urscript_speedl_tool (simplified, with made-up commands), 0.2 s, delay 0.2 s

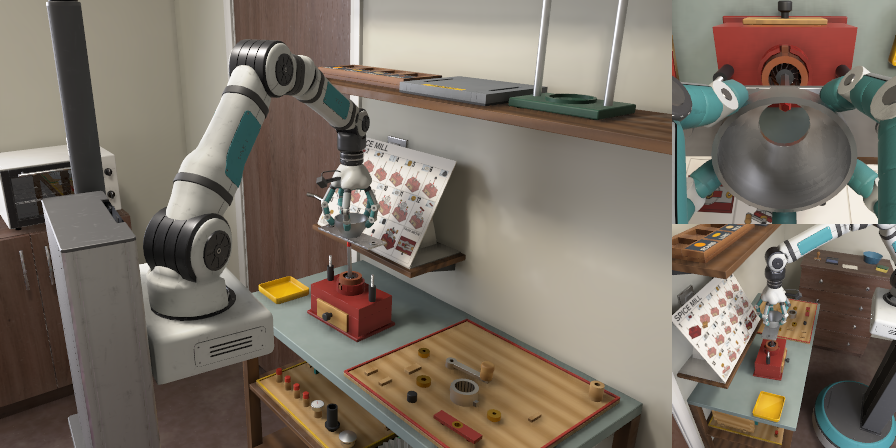R 39 524 1489, 0 100 0, 23 0 97, 81, tips 0 -48 146, 46 -15 146, 29 39 146, -29 40 146, -46 -15 146. Camera 818, 0 34 94, 100 0 0

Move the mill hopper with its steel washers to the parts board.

speedl(in_tool([-0.129, -0.150, -0.002, 0.01, 0.00, -0.05]), a=5)
rq_move(148)
set_thumb([0.000, 0.000, 0.000])
set_index([0.000, 0.000, 0.000])
set_middle([0.000, 0.000, 0.000])
set_ring([0.000, 0.000, 0.000])
set_little([0.000, 0.000, 0.000])
